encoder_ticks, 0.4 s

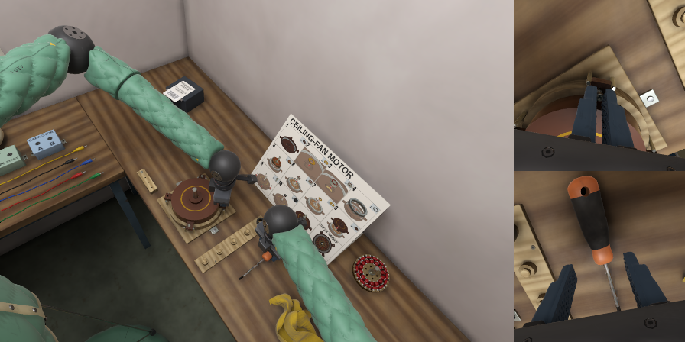R joints 68 32 -96 103 -113 78 74, 679 -35 884, 0 0 -100, 1 -100 0, 52. L joints 73 46 -103 110 -111 71 25, 657 184 889, 0 0 -100, -69 -72 0, 8. Torso joints 847. Base. Camera 370 -218 1801, 41 40 -82, 79 -60 10
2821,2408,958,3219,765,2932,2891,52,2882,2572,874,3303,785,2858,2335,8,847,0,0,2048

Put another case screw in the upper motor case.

2821,2408,958,3218,766,2932,2890,52,2876,2570,873,3296,780,2851,2333,0,846,0,0,2048
